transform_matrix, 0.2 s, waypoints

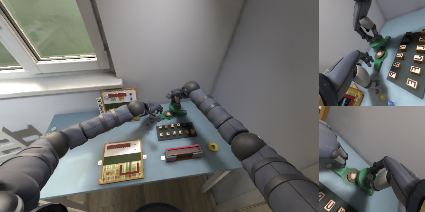R 697 2 84, 0 0 -100, 88 47 0, 12, tips 15 29 124, 24 57 125, 6 56 125, -11 43 56, -22 42 51. L 604 105 59, 12 -5 -99, -92 38 -13, 54, tips 15 -9 124, 24 -84 125, 7 -72 124, -10 -40 66, -21 -39 59. Camera 129 13 667, 67 10 -73, 15 -99 0
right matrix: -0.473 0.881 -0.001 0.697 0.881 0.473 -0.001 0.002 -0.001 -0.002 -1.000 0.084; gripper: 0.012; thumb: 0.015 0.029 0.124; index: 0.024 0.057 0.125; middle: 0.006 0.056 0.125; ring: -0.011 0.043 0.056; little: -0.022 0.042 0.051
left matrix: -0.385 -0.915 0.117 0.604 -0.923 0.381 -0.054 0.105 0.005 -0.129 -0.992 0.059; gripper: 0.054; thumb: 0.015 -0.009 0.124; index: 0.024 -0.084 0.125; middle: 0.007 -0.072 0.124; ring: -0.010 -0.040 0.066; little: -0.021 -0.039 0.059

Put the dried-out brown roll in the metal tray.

right matrix: -0.555 0.832 -0.001 0.717 0.832 0.555 -0.001 -0.036 -0.001 -0.002 -1.000 0.103; gripper: 0.000; thumb: 0.016 0.049 0.117; index: 0.022 0.046 0.121; middle: 0.005 0.046 0.120; ring: -0.011 0.043 0.055
left matrix: -0.328 -0.940 0.092 0.608 -0.945 0.326 -0.035 0.100 0.003 -0.098 -0.995 0.097; gripper: 0.061; index: 0.024 -0.084 0.126; middle: 0.007 -0.084 0.125; little: -0.021 -0.039 0.060
